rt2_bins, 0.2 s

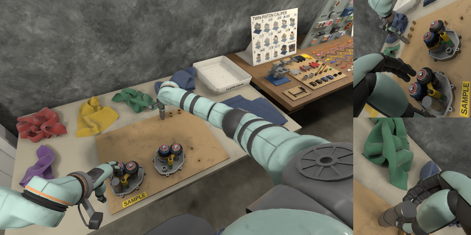R 625 -274 81, -1 0 -100, 98 -20 -1, 22, tips 13 21 104, 20 55 105, 6 56 105. L 318 28 200, 0 -1 -100, -70 71 0, 65, tips 13 0 105, 20 -78 106, 6 -78 106. Base. Camera 77 -39 689, 57 -33 -75, -49 -87 1

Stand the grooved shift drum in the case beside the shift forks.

0 127 129 128 128 128 128 235 128 130 128 127 127 128 127 127 128 128 128 128 128 128 128 48 128 128 128 128 128 128 128 128 128 128 128 128
